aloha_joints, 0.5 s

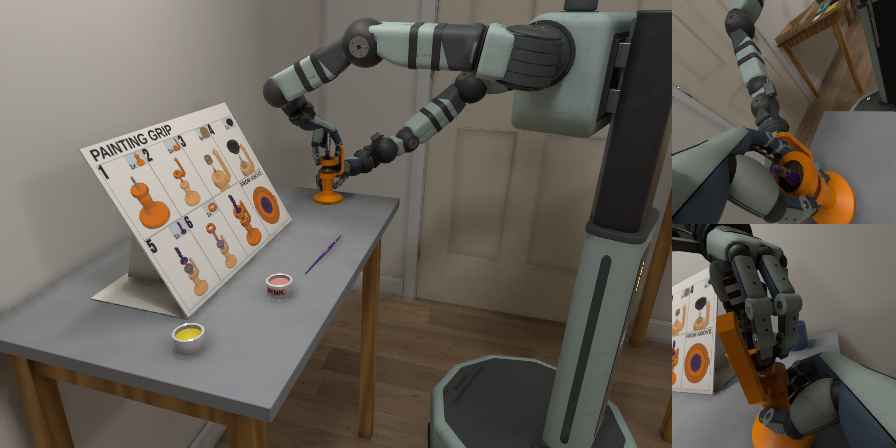R joints 70 -2 53 53 -23 -5 -15, 532 207 842, -25 87 -41, 95 30 5, 25, tips 13 21 105, 19 59 105, 3 57 105, -10 56 102. L joints 100 19 3 45 -68 -65 -52, 531 211 911, -16 1 -99, 16 99 -1, 52, tips 14 -7 105, 20 -71 105, 5 -72 105, -8 -35 48. Torso joints 744. Base. Camera -244 1151 1258, 57 -72 -40, -78 -62 0
[1.742, 0.333, 0.057, 0.779, -1.185, -1.134, -0.915, 0.64, 0.014, -0.007, 0.105, 0.020, -0.071, 0.105, 0.005, -0.072, 0.105, -0.008, -0.035, 0.048, 1.230, -0.042, 0.933, 0.927, -0.394, -0.080, -0.266, 0.30, 0.013, 0.021, 0.105, 0.019, 0.059, 0.105, 0.003, 0.057, 0.105, -0.010, 0.056, 0.102, 0.744, 0.000, 0.000, 0.000]

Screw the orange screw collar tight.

[2.067, 0.201, -0.295, 1.437, -0.931, -0.384, -0.782, 0.74, 0.014, -0.002, 0.105, 0.020, -0.074, 0.105, 0.005, -0.075, 0.105, -0.008, -0.034, 0.048, 1.226, -0.043, 0.932, 0.924, -0.391, -0.084, -0.263, 0.12, 0.013, 0.034, 0.102, 0.018, 0.050, 0.103, 0.003, 0.054, 0.104, -0.011, 0.056, 0.102, 0.744, 0.000, 0.000, 0.000]
